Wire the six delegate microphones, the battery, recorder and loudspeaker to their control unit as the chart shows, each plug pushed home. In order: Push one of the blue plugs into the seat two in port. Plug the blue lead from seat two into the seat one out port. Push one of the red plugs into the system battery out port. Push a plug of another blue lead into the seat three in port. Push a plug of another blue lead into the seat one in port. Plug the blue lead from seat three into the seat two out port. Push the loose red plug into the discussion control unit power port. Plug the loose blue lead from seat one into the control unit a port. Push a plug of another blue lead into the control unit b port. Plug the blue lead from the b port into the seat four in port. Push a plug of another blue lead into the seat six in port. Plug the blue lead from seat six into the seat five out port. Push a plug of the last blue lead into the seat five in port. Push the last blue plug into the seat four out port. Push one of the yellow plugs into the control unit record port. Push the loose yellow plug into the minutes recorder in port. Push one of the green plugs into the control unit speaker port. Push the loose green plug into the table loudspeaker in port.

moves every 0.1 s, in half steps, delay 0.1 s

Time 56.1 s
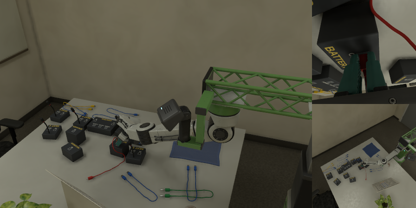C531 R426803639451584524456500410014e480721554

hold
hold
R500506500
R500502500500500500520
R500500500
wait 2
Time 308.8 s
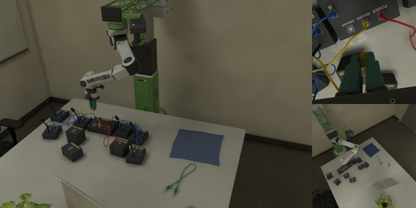C531 R378773696495600494582500443012e454682676

R449524380477510519500e494512500
R445530381474508522500e493526501
R443536385471508525500e489538503
R440544391470506526500e486554505
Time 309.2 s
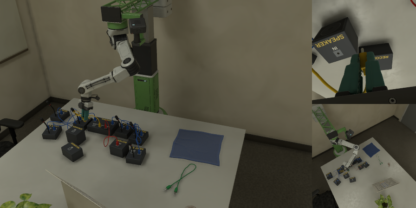C531 R367777670482596479577501436012e452685676

R439552395470506526500e480566508
R437560402471504525500e467572509
R438566415475504521500e459572512
R451562439484502515500e456564512
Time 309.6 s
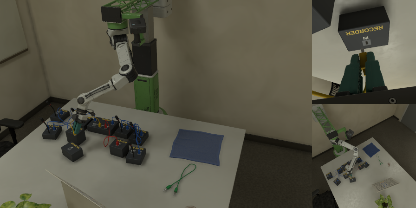C531 R354788647464585461574500433012e447697677

R466552464e462544509
R482530484497500503500e477524505
Re491508503
hold
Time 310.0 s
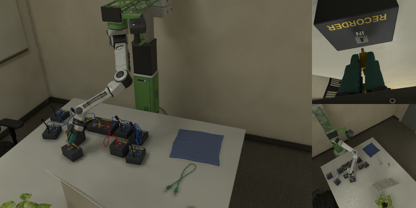C531 R347798637458579455573500432012e439706678

hold
hold
hold
R500510503500498503500
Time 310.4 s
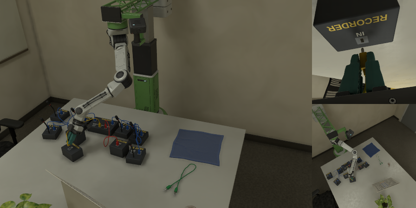C531 R347799637458579455573500432012e439706679

R501520501497496503500
R500520500
R500514500
R500512500
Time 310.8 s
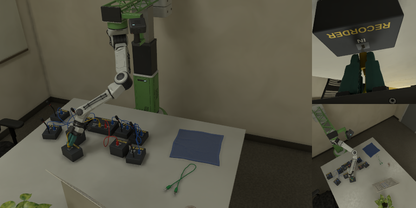C531 R347802637458578453574500433012e439710680

R500514500
hold
hold
R499504501
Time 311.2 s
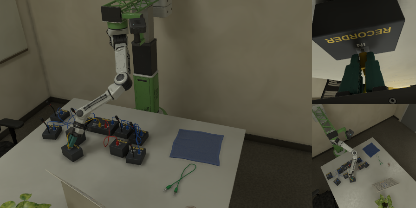C531 R347804637458577453575500433012e439711681

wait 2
R500508503
R500512503
R499518501
R499518501
R499518501
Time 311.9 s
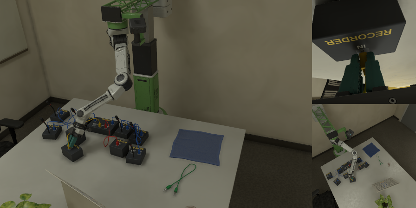C531 R347804637458577452575500433012e439712681

hold
hold
R499506501
R500502503503500500522
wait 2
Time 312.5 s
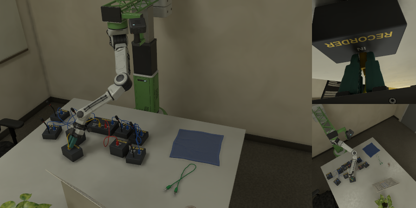C531 R347805637458577453575500433012e438713681

hold
R500498500
hold
R501496501
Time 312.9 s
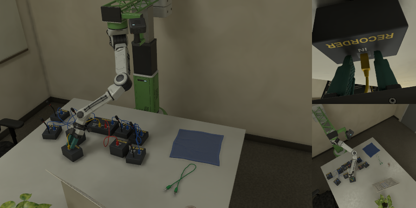C531 R347806637458578454575501433034e438713681

R505484509e511486495
R514468514
R519454520
R522442526
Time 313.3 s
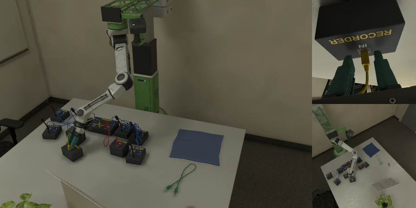C531 R348802639458578453575501433034e441710680

R522424526
R521408522e543444490
R514410517e530440488
R508418514e521446491
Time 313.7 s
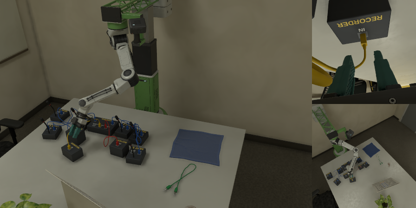C531 R353787644458578453575501433034e451702680

R507408521e524444494
R512392530e528434495
R517386541e534426498
R520394547e537450507
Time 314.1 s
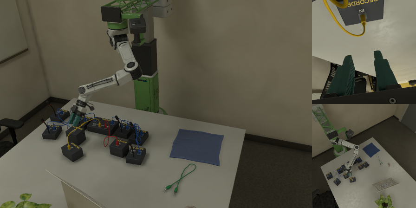C531 R355767649458578453575501433034e457689678

R517414544e536482512
R513440534e529506513
R507468519e517512509
hold
